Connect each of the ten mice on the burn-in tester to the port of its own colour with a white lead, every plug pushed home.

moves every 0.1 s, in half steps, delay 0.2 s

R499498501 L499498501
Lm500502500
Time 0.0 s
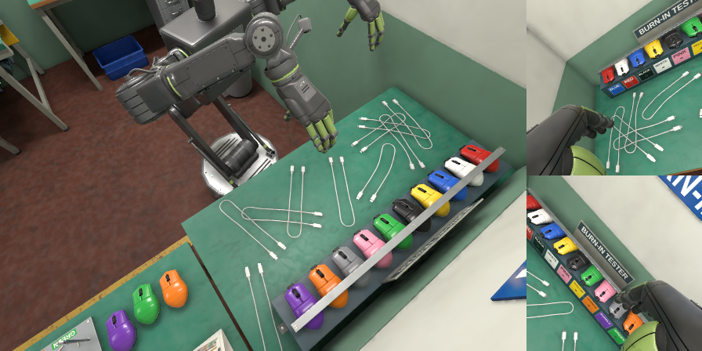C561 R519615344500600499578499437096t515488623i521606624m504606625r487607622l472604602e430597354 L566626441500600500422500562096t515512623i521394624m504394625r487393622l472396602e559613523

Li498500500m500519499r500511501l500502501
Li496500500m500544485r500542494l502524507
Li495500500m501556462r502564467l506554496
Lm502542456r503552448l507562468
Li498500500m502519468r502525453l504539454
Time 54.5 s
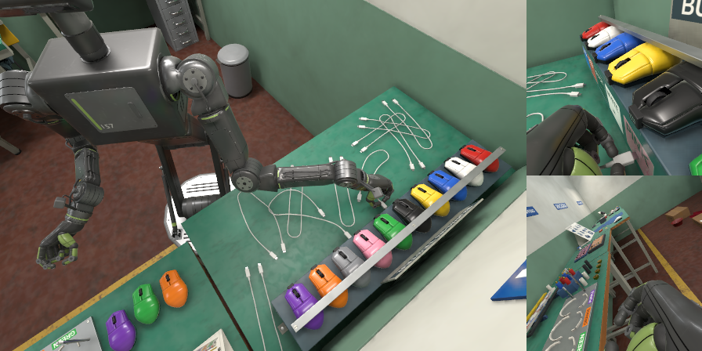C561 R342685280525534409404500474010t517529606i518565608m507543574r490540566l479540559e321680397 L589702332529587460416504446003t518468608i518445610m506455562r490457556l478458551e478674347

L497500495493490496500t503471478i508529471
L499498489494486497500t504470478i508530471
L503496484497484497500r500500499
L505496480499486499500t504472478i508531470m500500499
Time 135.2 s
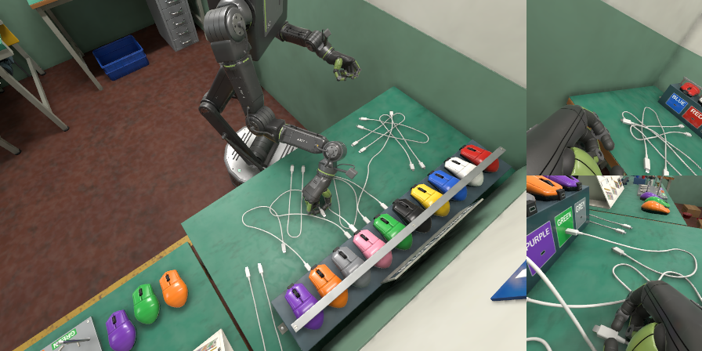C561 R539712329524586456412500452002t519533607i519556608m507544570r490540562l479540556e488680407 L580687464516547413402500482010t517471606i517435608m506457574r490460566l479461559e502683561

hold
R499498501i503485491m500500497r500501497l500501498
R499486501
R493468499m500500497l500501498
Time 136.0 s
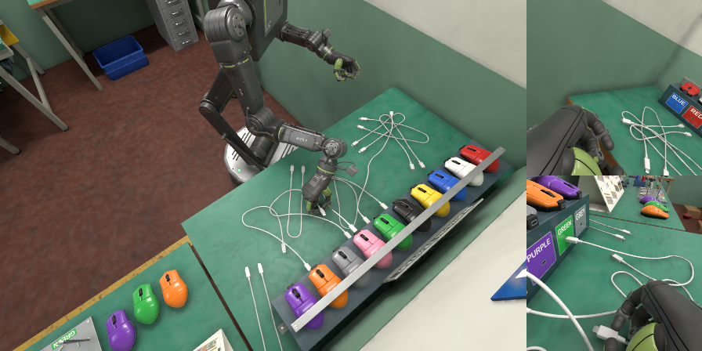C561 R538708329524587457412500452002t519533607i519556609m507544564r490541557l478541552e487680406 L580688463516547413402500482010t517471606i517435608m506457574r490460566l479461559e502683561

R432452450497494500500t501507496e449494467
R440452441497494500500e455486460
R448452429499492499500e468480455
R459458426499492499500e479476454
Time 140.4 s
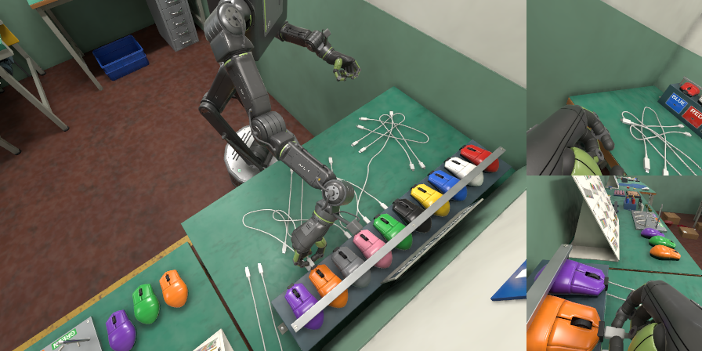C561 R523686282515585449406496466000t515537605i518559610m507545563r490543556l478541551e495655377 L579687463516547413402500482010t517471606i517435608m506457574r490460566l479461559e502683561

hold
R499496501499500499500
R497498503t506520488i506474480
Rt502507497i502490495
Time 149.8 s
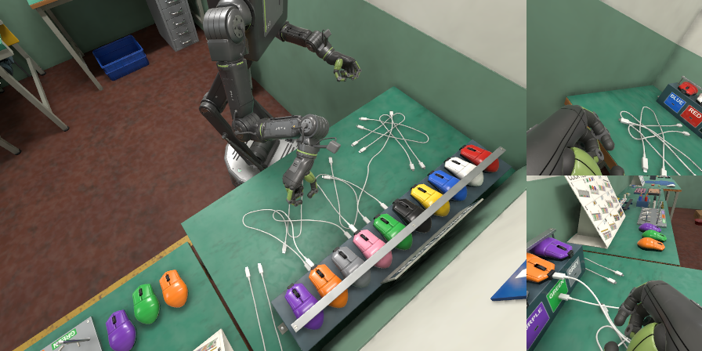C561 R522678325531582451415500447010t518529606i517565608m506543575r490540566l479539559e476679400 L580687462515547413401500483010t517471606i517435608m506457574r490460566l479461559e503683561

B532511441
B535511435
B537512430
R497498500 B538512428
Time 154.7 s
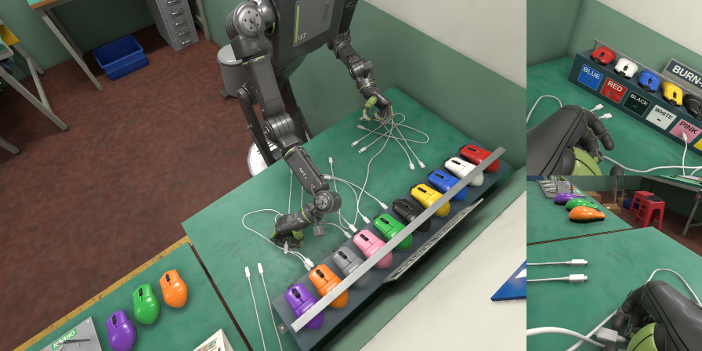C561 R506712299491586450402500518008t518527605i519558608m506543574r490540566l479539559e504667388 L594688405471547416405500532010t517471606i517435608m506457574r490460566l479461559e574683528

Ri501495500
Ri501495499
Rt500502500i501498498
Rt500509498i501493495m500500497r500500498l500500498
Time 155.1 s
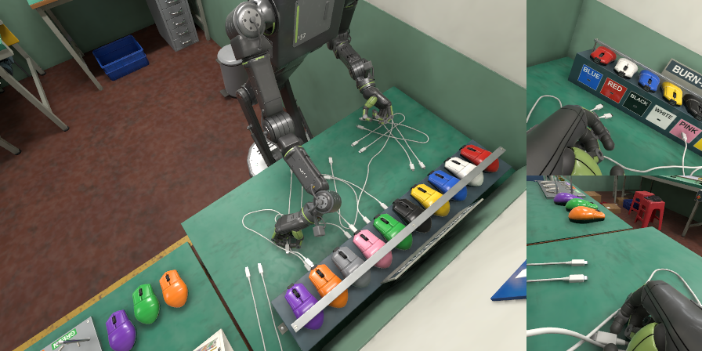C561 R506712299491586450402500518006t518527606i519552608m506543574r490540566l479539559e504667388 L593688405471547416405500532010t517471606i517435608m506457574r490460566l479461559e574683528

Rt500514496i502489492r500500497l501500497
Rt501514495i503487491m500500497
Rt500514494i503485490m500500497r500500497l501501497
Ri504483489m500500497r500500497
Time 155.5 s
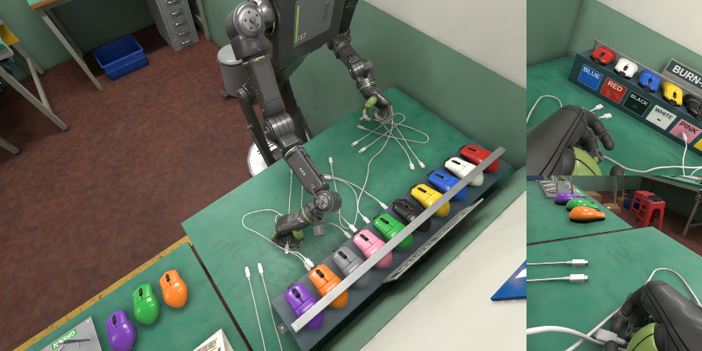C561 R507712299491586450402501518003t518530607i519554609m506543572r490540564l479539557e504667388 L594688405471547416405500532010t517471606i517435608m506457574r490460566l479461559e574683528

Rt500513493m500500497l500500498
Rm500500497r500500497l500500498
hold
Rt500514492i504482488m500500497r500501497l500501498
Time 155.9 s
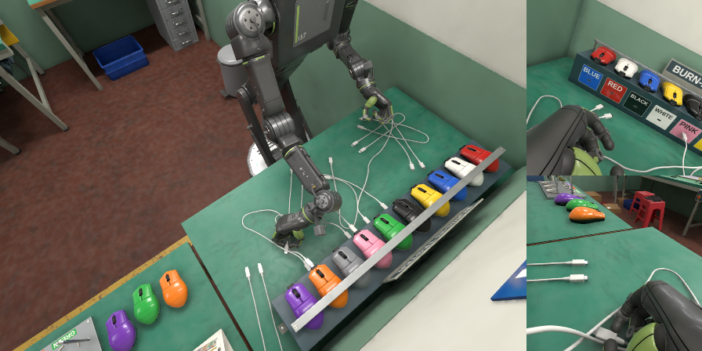C561 R507712299491586450402500518002t519532607i518555610m506543568r490540560l479540555e504667388 L594687405471547416405500532010t517471606i517435608m506457574r490460566l479461559e574683528

R490508499
R490504499t500513493
Rt499509496i502489492m500500501r500500501l500500501
Rt499501498i500502496m500500502r500499504l501498503
Rt498495499i499512498m500500506l500499506
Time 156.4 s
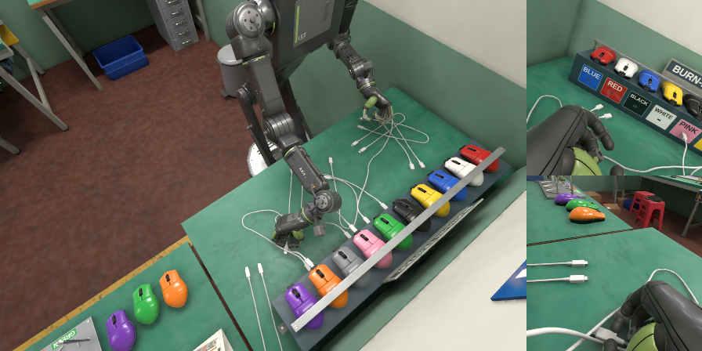C561 R506712299491586450402500518002t519532608i519555610m506543565r491541557l479540552e504667388 L593688405471547416405500532010t517471606i517435608m506457574r490460566l479461559e574683528

Rt498494499i497514498m500500506r499500507
Rt498493501i497512500m500500506r499501504l500500503
Rt498495501i498504500m500500504r500501503l500500502
Rr500500502
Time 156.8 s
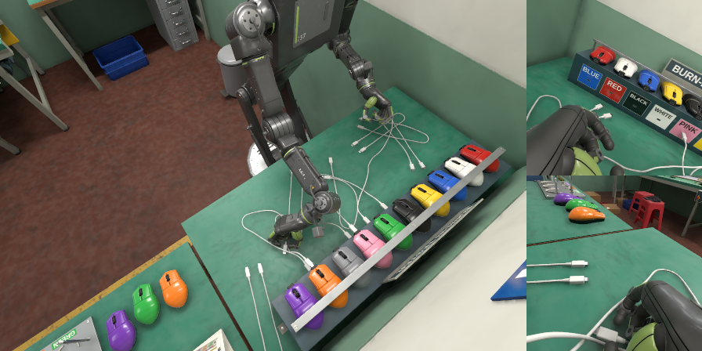C561 R506712299491586450402500518010t519529605i519564607m506543570r490540562l479539557e503667388 L593688405471547416405500533010t517471606i517435608m506457574r490460566l479461559e574683528

Rt498496501
R503504503i500499501
R503508503t499502501i501495500
hold
Rt500503501
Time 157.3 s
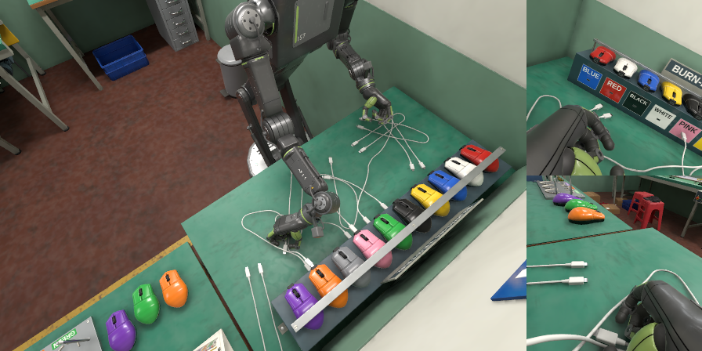C561 R505712299491586450402500518016t517525606i517568607m506543574r490540566l478539559e503667387 L593687405471547416405500533010t517471606i517435608m506457574r490460566l479461559e574683528

R500508503t500503501i500496501
Rt499503501i500496501
Ri500496500
Rt499504500i500495500
Rt499504500i500495500
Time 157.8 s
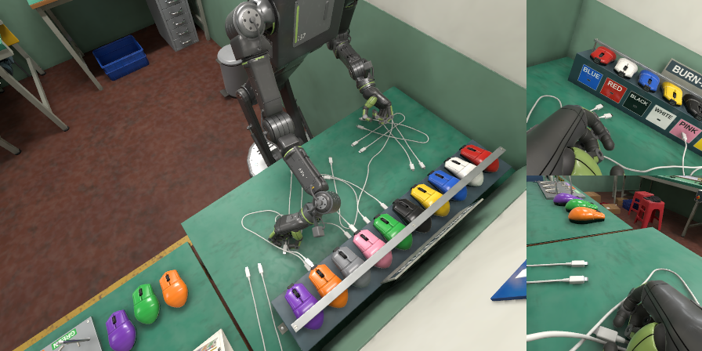C561 R506712299491586450402500518009t518529606i518562608m506543574r490540566l478539559e503667388 L593687405471547416405500532010t517471606i517435608m506457574r490460566l479461559e574683528

Rt499504500
Rt499504500i500496500
Rt499504500i500501500
Rt499503499i500497499
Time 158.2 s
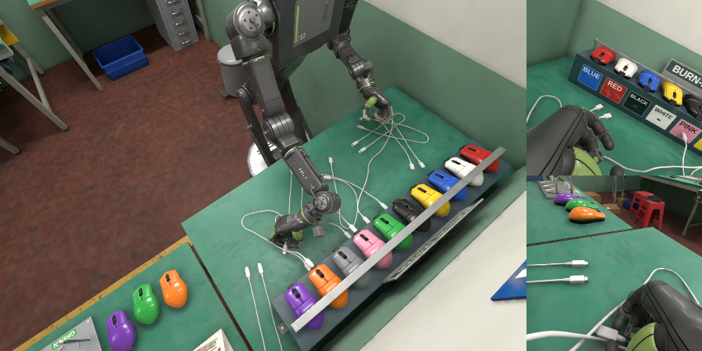C561 R506712299491586450402500518004t518531606i518558608m506543574r490540566l478539559e503667387 L593688405471547416405500532010t517471606i517435608m506457574r490460566l479461559e574683528

Rt500508496i502492496m500500497r500500497l501500498
Rt501513494i503487494
Rt501514493i503486493m500500497r500500497l501501497
Rt500514493m500500497r500500497
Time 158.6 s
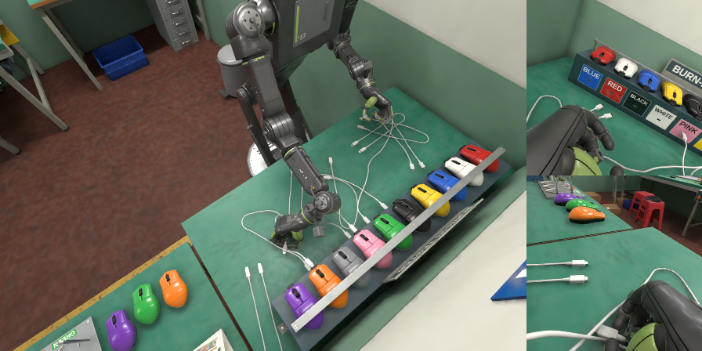C561 R506712299491586450402500518003t519533606i519558607m506543574r490540566l478539559e504667387 L593688405471547416405500532010t517471606i517435608m506457574r490460566l479461559e574683528

Rm500500497r500500497l501500498
Rm500500497r500500497l500500498
Rt500515492i503486492m500500497r500500497l500500498
R499508507
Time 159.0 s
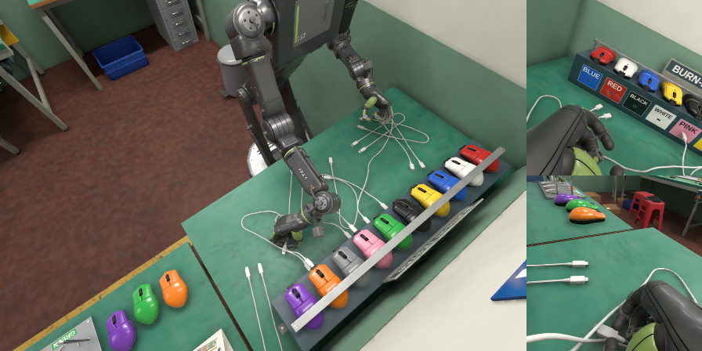C561 R506712299491586450402500518002t519533606i518557608m506543569r490540562l479540556e503667387 L593687405471547416405500532010t517471606i517435608m506457574r490460566l479461559e574683528

R501504517m500500497r500501497l500501498
R503500527
R505496534
R506494532m500501498r500501498l500501498
R504494520
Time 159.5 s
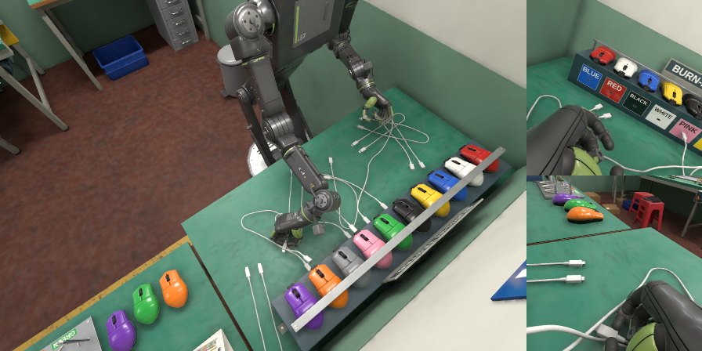C561 R506712301491586451402500518002t519533607i518557608m506543565r490541558l478541553e503669390 L593688405471547416405500532010t517471606i517435608m506457574r490460566l479461559e574683528

Rt500511494i502489493
Rt500507496i502492496m500501499r499501499
hold
hold
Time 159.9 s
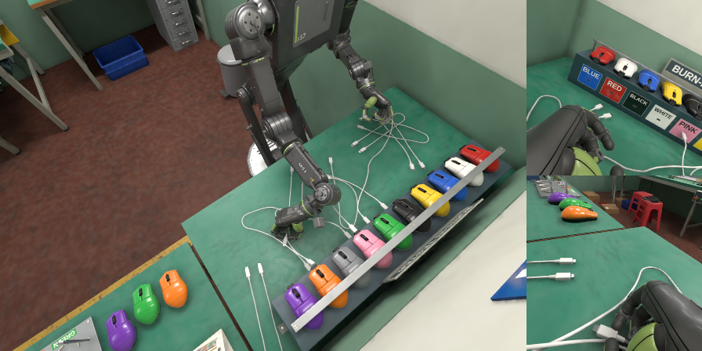C561 R507712305491587451402500518002t518533607i518557609m506544563r490542556l478542551e503672393 L593687405471547416405500532010t517471606i517435608m506457574r490460566l479461559e574683528

R500496503r500501500
hold
R500490503
R499478501
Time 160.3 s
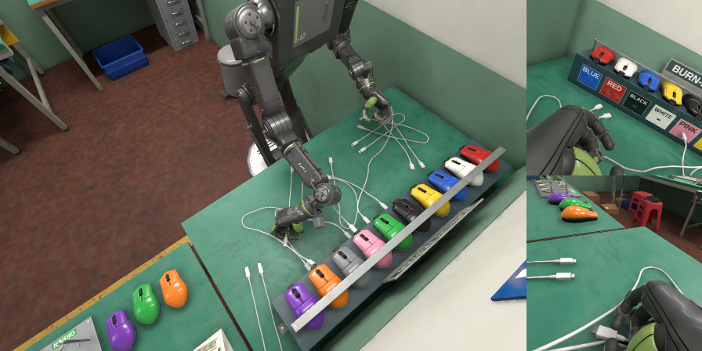C561 R507712305491587451402500518003t518533607i520557609m506545563r490542556l478542551e503671393 L593688405471547416405500532010t517471606i517435608m506457574r490460566l479461559e574683528

R509462511500494500500
R527450527499486499500
R545450546497476500500e492524536
R557454556499470501500t500508496i500491495
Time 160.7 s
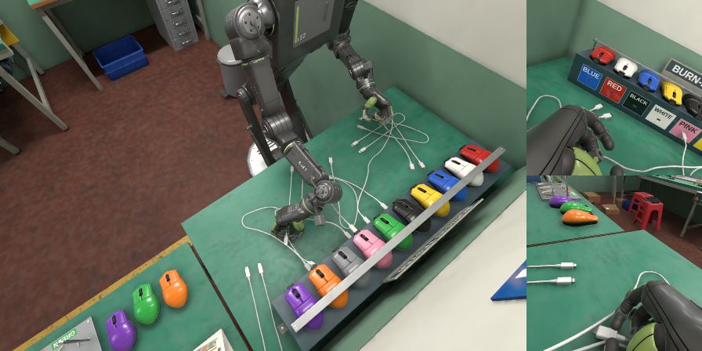C561 R507708306491587451402500518003t518533607i520557609m506545563r490543556l478542551e502672394 L593688405471547416405500532010t517471606i517435608m506457574r490460566l479461559e574683528

R564458560500466500500t501510495i501490494
R568458559499466499500t501511494i502489493
R574460553497464500500t501513494i503487493
R580464545497464500500t501514493i502486492
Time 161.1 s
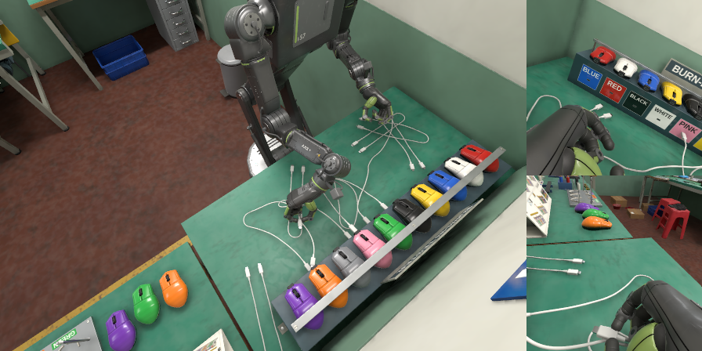C561 R520697317503586449400500495003t518533607i518557609m506545563r490543556l478542551e501677403 L593688405471547416405500532010t517471606i517435608m506457574r490460566l479461559e574682528

R587468538499464499500t501512494i501488493e512500508
R594468530499464499500t501508496i502491495e505494486
R592472523499464499500e512488481
R589480515500466500500t501510495i502490494e519486485
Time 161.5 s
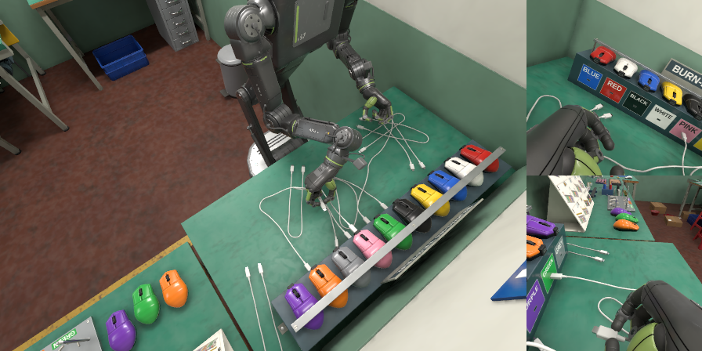C561 R536690327515585450404500471002t518533607i518557609m506545563r490543556l478542551e504679409 L593688405471547416405500532010t517471606i517435608m506457574r490460566l479461559e574682528

R581486503499472499500t501508496i502491495e518480473
R569494489499480499500t501507496i502492495e518478471
R548504479499488499500t501508496i502491495e520482478
R530508476t501510495i501490494
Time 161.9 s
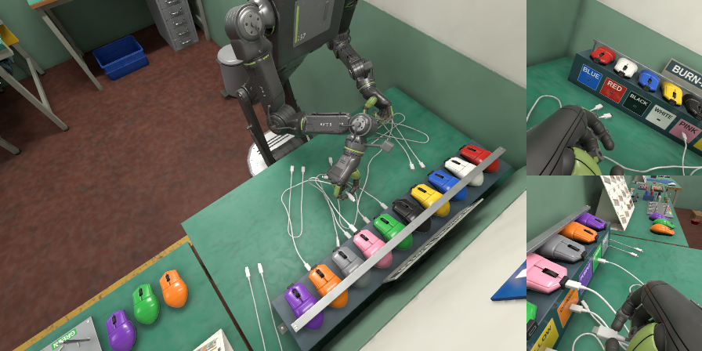C561 R559685331528585455416499446002t518533607i518557609m506545563r490543556l478542551e507676404 L593688405471547416405500532010t517471606i517435608m506457574r490460566l479461559e574682528

R513506482t501511494i501489493
Rt501507497i501492496
hold
Ri500492496
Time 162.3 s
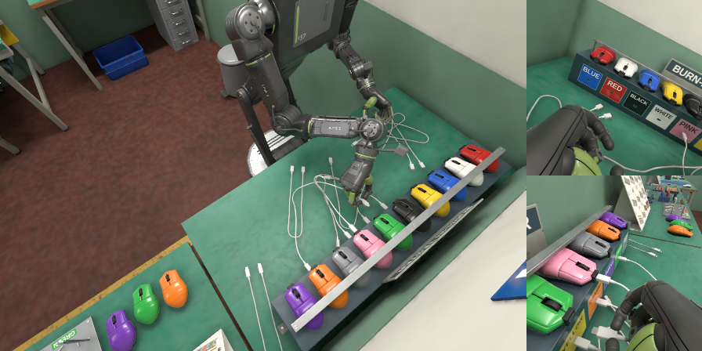C561 R567686326531584456419499442002t517533607i519557609m506545563r490543556l478542551e511673400 L593688405471547416405500532010t517471606i517435608m506457574r490460566l479461559e574683528

hold
hold
hold
R497498500
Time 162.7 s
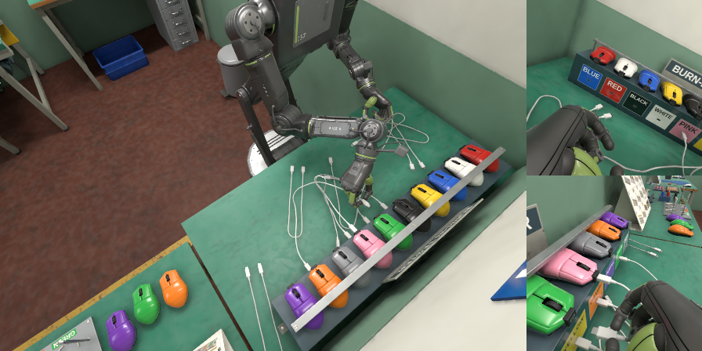C561 R567686326531584456419499442002t518533607i519557609m506545563r490543556l478542551e511673400 L593688405471547416405500532010t517471606i517435608m506457574r490460566l479461559e574683528

hold
R497498500
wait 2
R506496487500506508500e517478478
R516494474501512517500e532458459
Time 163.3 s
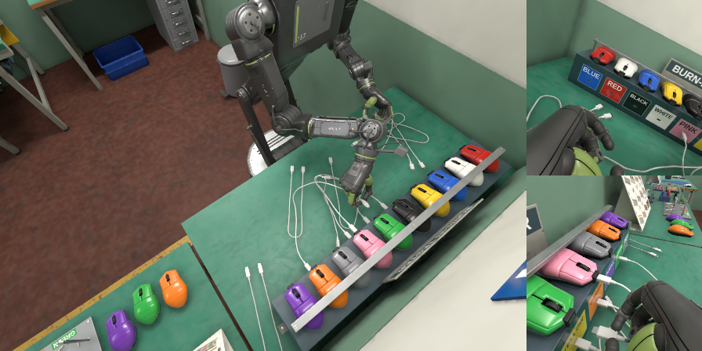C561 R567686326531584456419499442002t518533607i519557609m506545563r490543556l478542551e511673400 L593688405471547416405500532010t517471606i517435608m506457574r490460566l479461559e574683528

R516494474t501508496i501492495e531462466
R512498481502502504500
R507496490
R503496494e502490489
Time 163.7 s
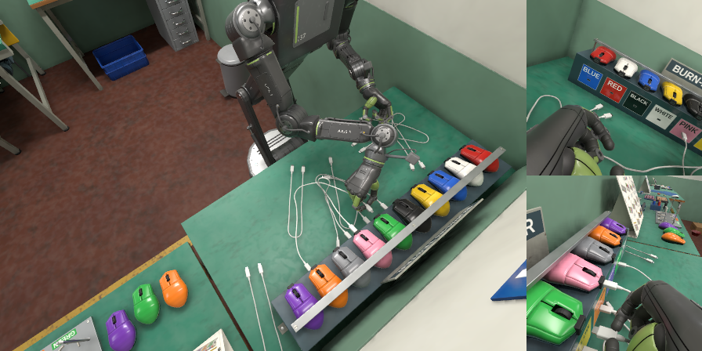C561 R569686322522587455416493446002t518533607i518557609m506545563r490543556l478542551e515666394 L593688405471547416405500532010t517471606i517435608m506457574r490460566l479461559e574683528

R503496494e498488485
R504498493e499490486
Re502494491
Rt502510495i502490494
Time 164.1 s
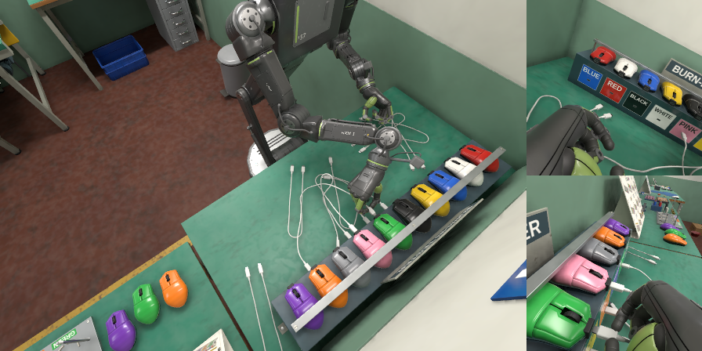C561 R570686320521587455416493446002t518533607i518557609m506545563r490543556l478542551e516664392 L593687405471547416405500532010t517471606i517435608m506457574r490460566l479461559e574682528

Rt502511494i502489493
Rt502512494i503487493
Rt502514493i503486492
Rt502515492i503485491
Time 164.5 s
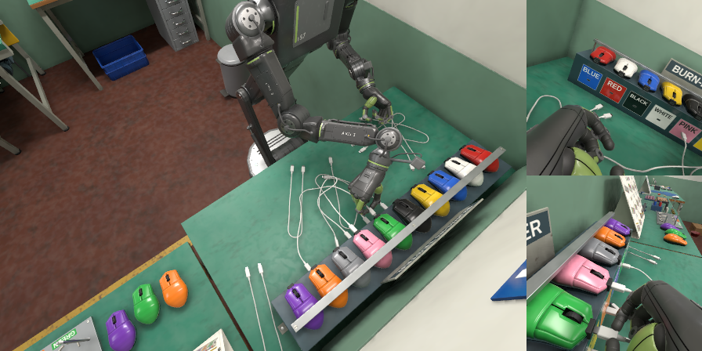C561 R570686319521587455416493446002t517533607i518557609m506545563r490543556l478542551e516663391 L593687405471547416405500532010t517471606i517435608m506457574r490460566l479461559e574683528

Rt503518489i504482488
R501498499499498499500t504527482i506475480m500500501r500500501l500500501
R503498497497496497500t505529478i506473476
R504498496499504499500t505530478i507472476
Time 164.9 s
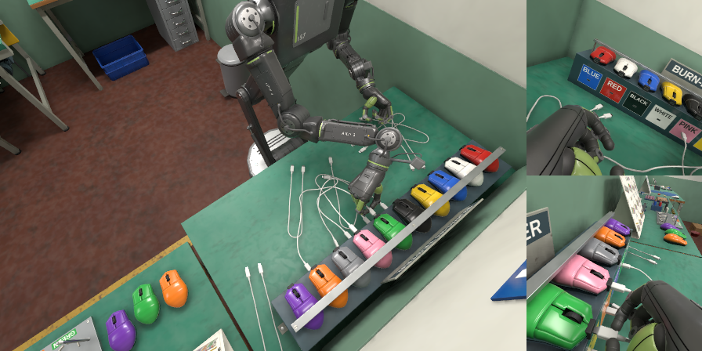C561 R570686319521587455416493446002t517534607i519557609m506545563r490543556l478542551e516663391 L593687405471547416405500532010t517471606i517435608m506457574r490460566l479461559e574683528

R509496492500512500500m500500499r500500499l501500499
R515496489500514500500i507471475
R515498486499512499500e525470487
R513496485e515474484
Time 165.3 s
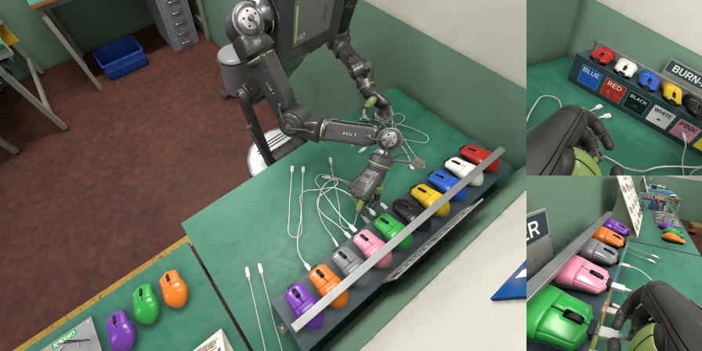C561 R571686319520587454414493449001t516535606i518558609m506545563r490543557l478542552e518662391 L593687405471547416405500532010t517471606i517435608m506457574r490460566l479461559e574683528

R509496487499502499500t508526481i508469473e509482487
R507496490
R502496491499498499500
R502496491500496500500
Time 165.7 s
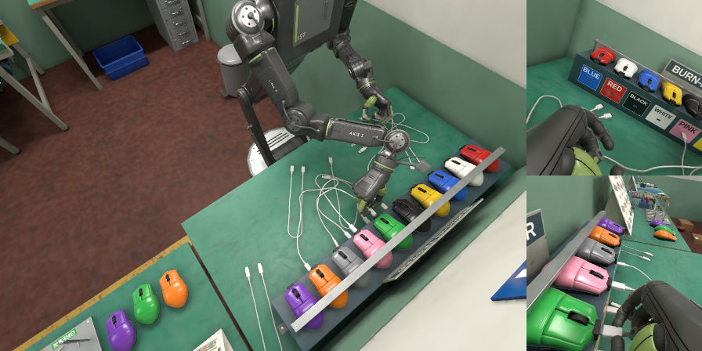C561 R572686318517586453411493454000t513538604i518560610m506545562r490543556l478542551e521658389 L593687406471547416405500532010t517471606i517435608m506457574r490460566l479461559e574682528

R504496493
hold
R504496493
hold
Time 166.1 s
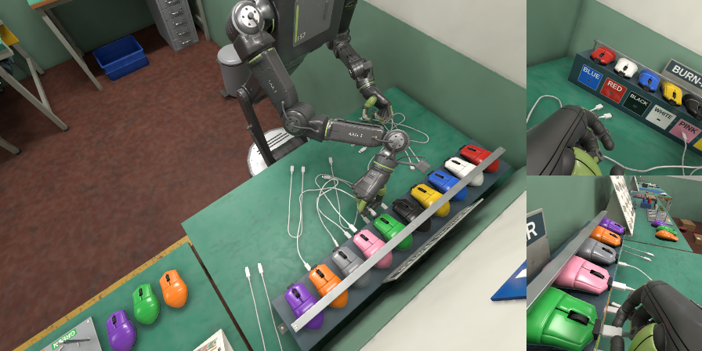C561 R572686318518587453412493453000t514538604i518559610m506545562r490543556l478542551e520659389 L593687405471547416405500532010t517471606i517435608m506457574r490460566l479461559e574682528

R500496497
R497498500t506520487i506475482
R497498500t502508496i502490495
Rt500499500i500501500
Rt499497500i499503500
